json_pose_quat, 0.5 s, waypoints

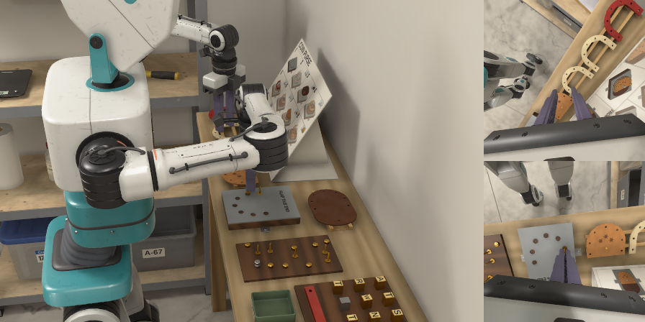R 396 85 54, 0 0 -100, 31 95 0, 3. L 366 297 126, 0 0 -100, 77 63 0, 34. Base. Camera 102 -1215 957, 17 83 -53, 98 -20 0
{"right": {"position": [0.396, 0.085, 0.054], "rotation": [0.002, -0.156, -0.988, 0.000], "gripper": 0.003}, "left": {"position": [0.366, 0.297, 0.126], "rotation": [0.002, -0.427, -0.904, 0.000], "gripper": 0.034}, "base": [0.000, 0.000, 0.000]}

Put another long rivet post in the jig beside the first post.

{"right": {"position": [0.395, 0.085, 0.047], "gripper": 0.000}, "left": {"position": [0.366, 0.297, 0.127]}}
